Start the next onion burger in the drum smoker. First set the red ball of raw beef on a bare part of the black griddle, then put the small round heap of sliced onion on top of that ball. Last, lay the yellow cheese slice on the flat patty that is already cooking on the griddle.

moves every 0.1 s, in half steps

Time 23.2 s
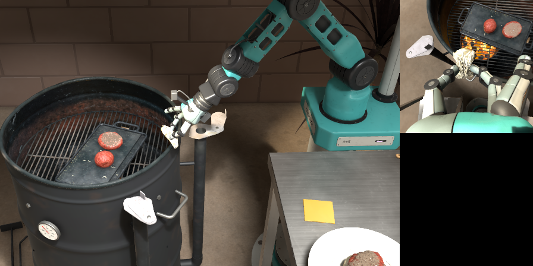C539 R485742554436577492487500599018t500480621i519584610m500513623r481584610

R404522550499498503500
R402528551499498503500
R404534550499500503500
R407538548499500503500
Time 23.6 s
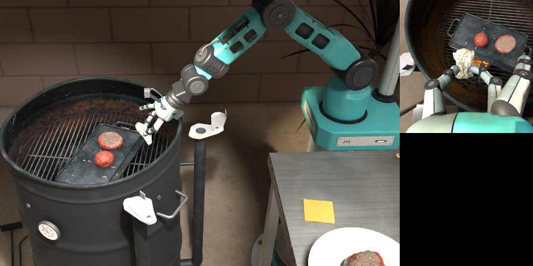C539 R464748564435576491486500599018t500480621i519584610m500513623r481584610

R410544546499498503500
R418544543
R426544540499500503500
R437538532
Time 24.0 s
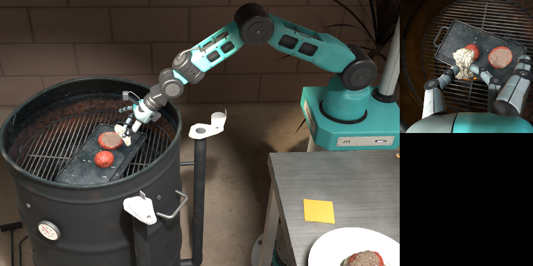C539 R445759575434575490485500599017t500480621i519584610m500513623r481584610

R452530525499500503500
R466522518
R482512510
hold
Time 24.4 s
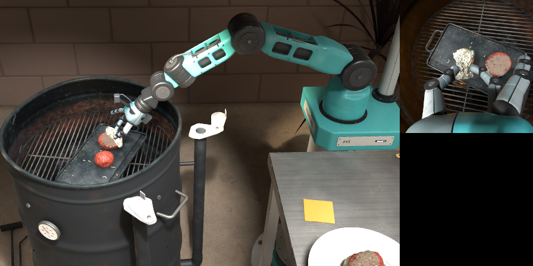C539 R438763578434574490485500599017t500481621i519584610m500513623r481584610

hold
R500500500
R497502499
R492514498
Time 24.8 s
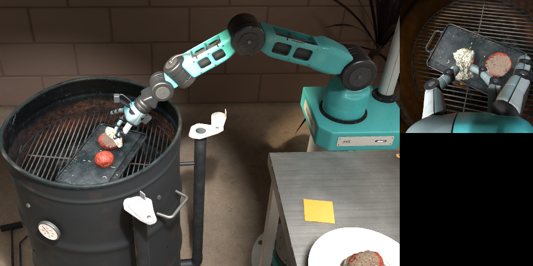C539 R438763578434574490485500599017t500481621i519584610m500513623r481584610

R486528497
R481534496
R478536496
R479536497
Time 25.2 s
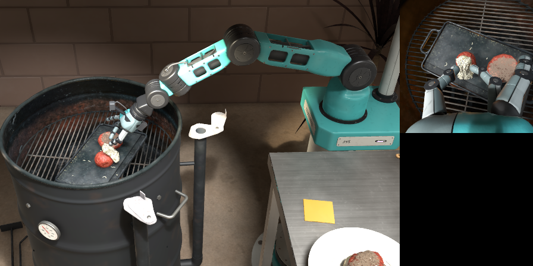C539 R434770577434574490485500599017t500481621i519584610m500512623r481584610

R479538497i500502498m500505500r500503498
R479534497t500499500m500506500
R479530497i500502498
R479522497
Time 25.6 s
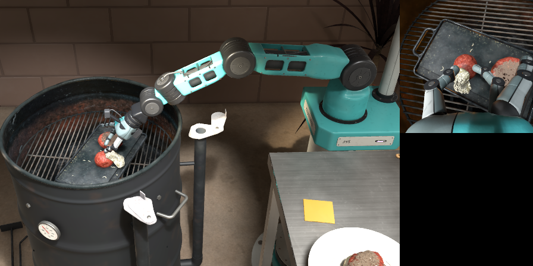C539 R429778576434574490485500599023t500480621i519586609m500517623r481587608

R482516498
R486508497
R492506498
R494502499
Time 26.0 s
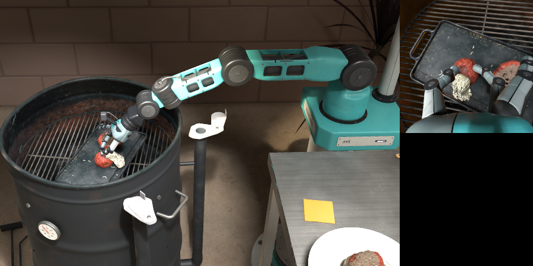C539 R426779576434574490485500599024t500480621i519586608m500518623r481587608

hold
hold
hold
R501500497t500496500m500504500
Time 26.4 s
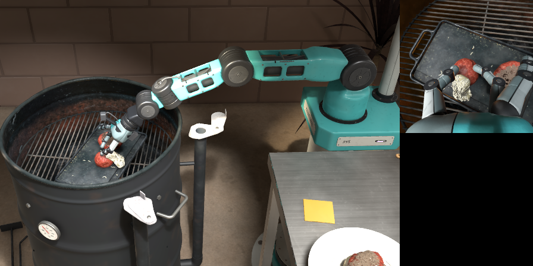C539 R426779576434574490485500599024t500480621i519586608m500518623r481587608

R499500496t500493500m500508500
R500498493t500490500m500511500
R501498494t500488500m500512500
R503498493t500487500m500512500
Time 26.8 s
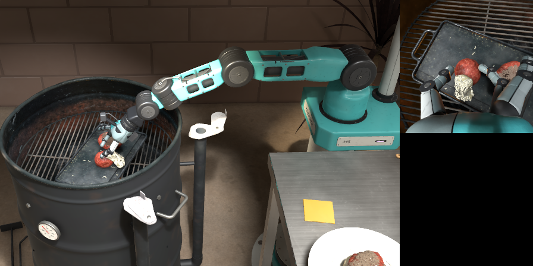C539 R426779575434574490485500599042t500472622i519586608m500528623r481587608

R507500496
R514500496503500501500
R522502500504500502500
R524504500505500504500
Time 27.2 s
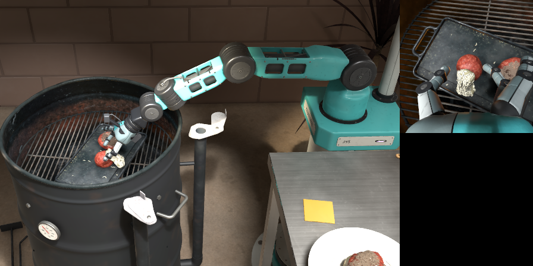C539 R430779574433574491485498599059t500462622i519586608m500536623r481587608

R528508503505502504500
R526512499505502504500
R523514499504502502500
R519518499503500501500
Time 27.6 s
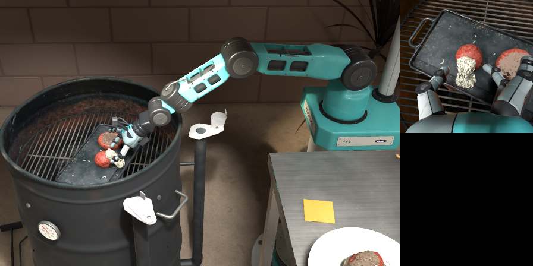C539 R435782574431572495487495599060t500462622i519586608m500536623r481587608

R513516501
R508512502
R506510501
hold
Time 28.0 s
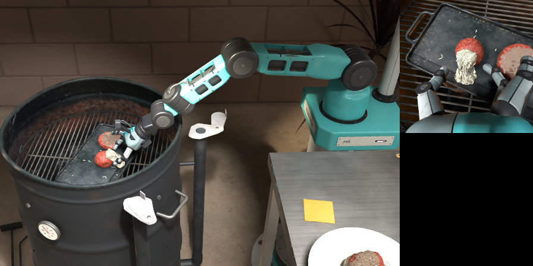C539 R437785574431572495486494599060t500462622i519586608m500536623r481587608

hold
R500500500
hold
Rt500502500m500498500
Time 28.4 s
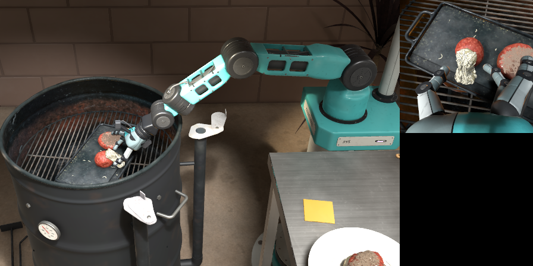C539 R437785574431572495486494599060t500462622i519586608m500536623r481587608

R503502501501500502500t500505500m500495500
R504504502503498501500t500509500m500491500
R504506502504496499500t500511500m500489500
R504506502t500511500m500488500
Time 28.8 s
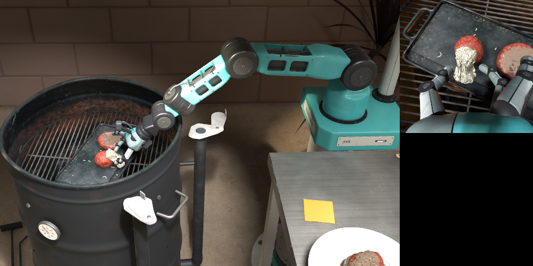C539 R437786575431572495484492598042t500470622i519586608m500527623r481587608

Rt500511500m500488500
Rt500501500m500498500
Rt500506499i500499501m500492498r500499501
Rt500502500i500501500m500498500
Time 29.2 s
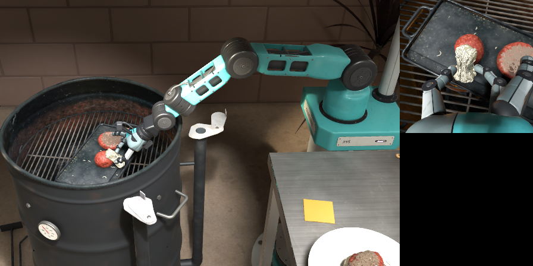C539 R438786575431572495484492598030t500476622i519586608m500520623r481586608

Rt500505500m500497500
Rt500504500
Ri500499501m500496499
Rt500507498i500496503m500488496r500498502
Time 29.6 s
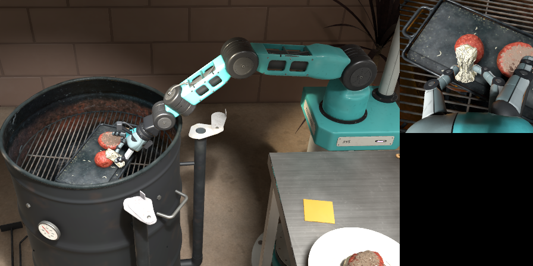C539 R438786575431572495484492598023t500480622i519587608m500517623r481586609

Rt500511496i500495504m500482493r500495504
Ri500495504r500493505
Rt500509497i500495504m500488496r500494504
Rt500505499i500495504m500494499r500495504
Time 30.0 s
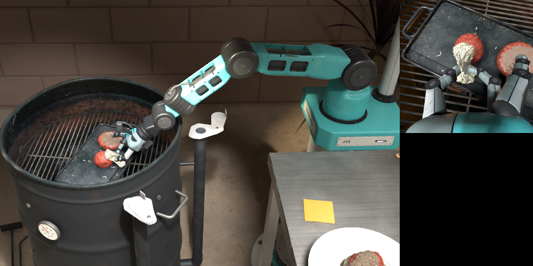C539 R438786575431572495484492598008t500485620i519580613m500507620r481578614

Rt500503500i500495504m500498500r500494504
R500498500t500501501i500494504m500500501
R498490501i500496503m500501501r500499501
R496482501t500501500i500499500r500501499
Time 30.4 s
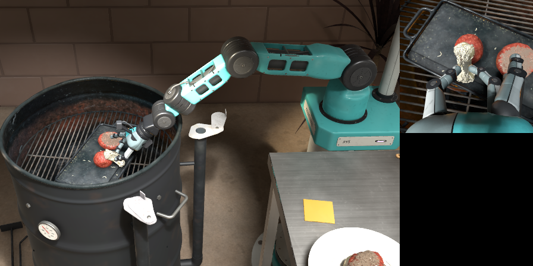C539 R437784575431572495484492598011t500484621i519575617m500510622r481575617

R492476503499500498500i500502498r500503498
R489474505498500497500i500504497r500504497
R486478507496502493500i500505496m500500501r500505496
R486484504496502491500i500505497r500505496
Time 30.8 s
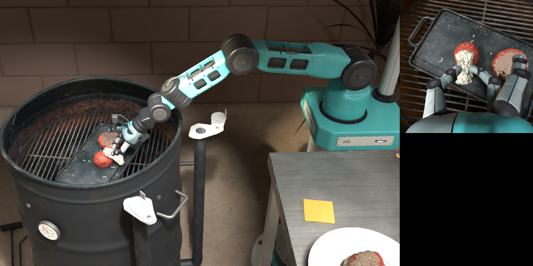C539 R435780576433574494485494599011t500484621i519578615m500510622r481578615

R489488502497500492500t500499501i500507494m500505501r500508494
R492490503497500495500t500497500i500506495m500506500
Ri500505496
Rt500498500
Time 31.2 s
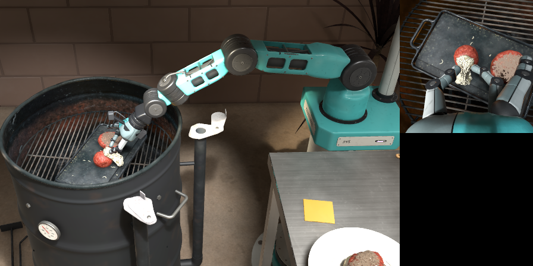C539 R434778576436576493485497599018t500482621i519586608m500515623r481586609

Rm500502500
hold
Rt500498500m500502500
R499500498500502500500t500494500m500506500
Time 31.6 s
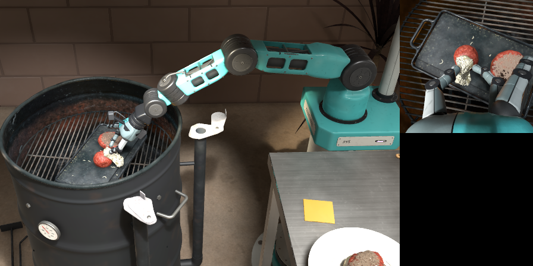C539 R434778576436576493485497599021t500481621i519587608m500517623r481586609

R501498497501506502500t500491500m500509500
R504500495502508503500t500489500m500511500
R508500494502508503500t500488500m500511500
R508502494504508502500t500490500m500509500
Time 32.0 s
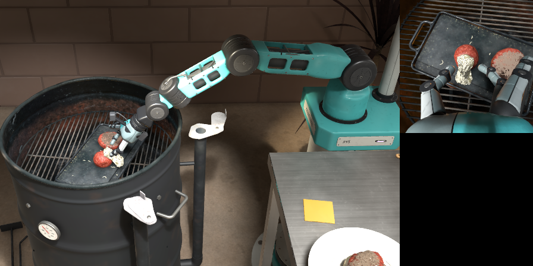C539 R434778576434575497490496599041t500472622i519587608m500528623r481586609

R509506496504510502500m500506500
R508516497502510503500
R506522498502510503500
R504528499504510502500
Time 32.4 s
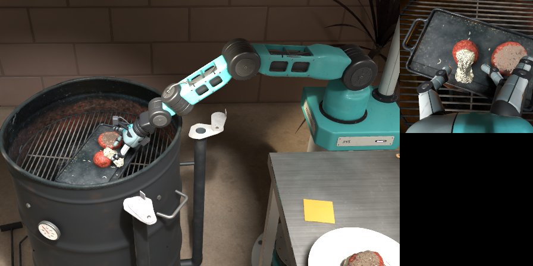C539 R436781575433574503497493600053t500466622i519587608m500533623r481586609

R503528498504512502500
R506526498502510503500
R504520499502508503500
R503514501502506503500
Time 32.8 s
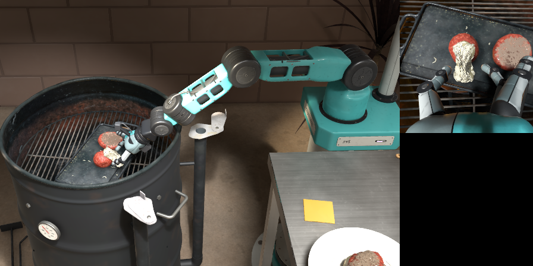C539 R437786575432572510505491599053t500465622i519587608m500533623r481586609

R503512498501506502500
R502506499
hold
hold
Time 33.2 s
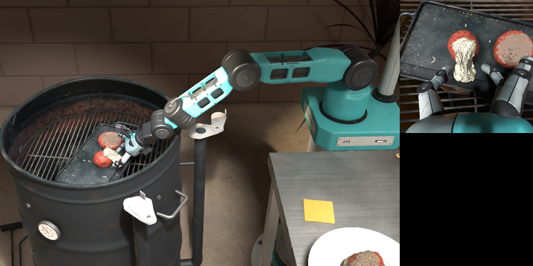C539 R437787575431572512507491599053t500465622i519587608m500533623r481586609

hold
R496498501500498500500t500504500m500496500
R491498501500494500500t500507500m500493500
R491498501t500510500m500490500
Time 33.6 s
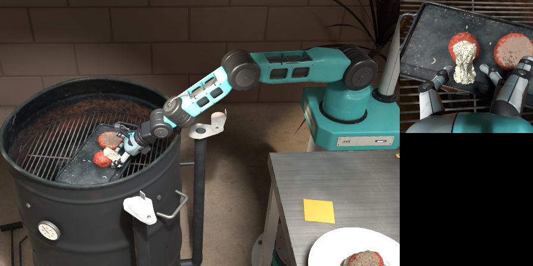C539 R436787575431572510505491599045t500469622i519587608m500529623r481586609

R494498499500496500500t500512500m500489500
R497498499t500501500m500498500
Rt500505499i500499501m500492498r500499501
Rt500502500i500499500m500498500r500500499
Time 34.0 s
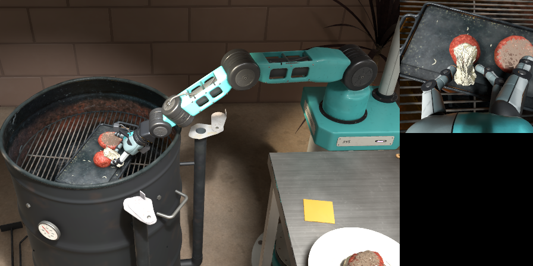C539 R436787575431572509504491600031t500475621i519586609m500521622r481586609

Rt500505500m500496500
Rt500504500m500498501r500501499
Rt500502500m500497500
Rt500506498i500502499m500490497r500501499
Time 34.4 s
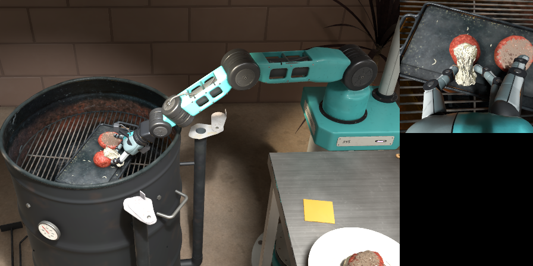C539 R436787575431572509504491600026t500478622i519582612m500519623r481584610

Rt500511497i500499501m500484494r500498502
Rt500512497i500496503m500483494r500495504
Ri500494504r500494505
Rt500507498i500494504m500491497r500494504
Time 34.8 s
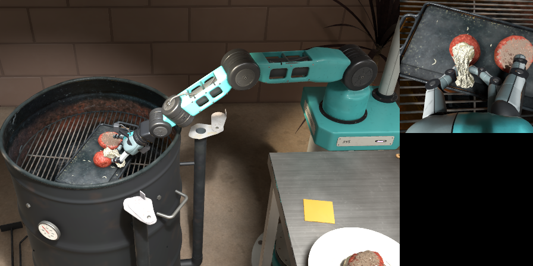C539 R436787575431572509504491600011t500484621i519579614m500510620r481580614

Rt500505499i500494504m500495499r500495503
Rt500503499i500494504m500498500r500497502
R500496500t500502500m500499501r500497502
R501488502496500498500t500501500i500499500m500500501r500498501
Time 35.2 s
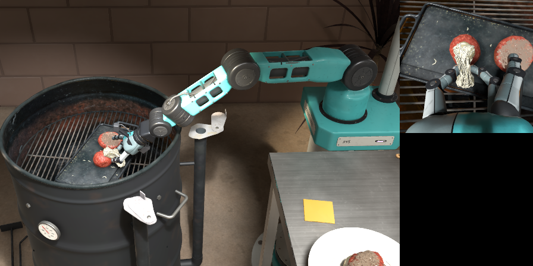C539 R436787575431572509504491600012t500484621i519573619m500511622r481575617

R501482502492500498500i500502498r500501499
R499480503492498498500t500501500i500505497m500499500r500503497
R498484504491496497500i500506496r500505496
R493482504489496498500i500506496m500499499r500506496
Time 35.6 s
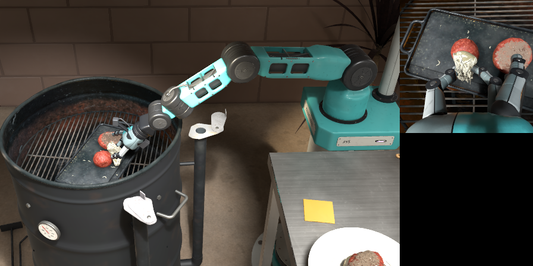C539 R435783575432574503502498600014t500483621i519577616m500513623r481577615

R493484504489498498500t500501500i500505496
R493488504492498498500i500504497m500499500r500504497
R497492502494496499500i500503498r500503498
R498496501497498499500i500503498m500499500
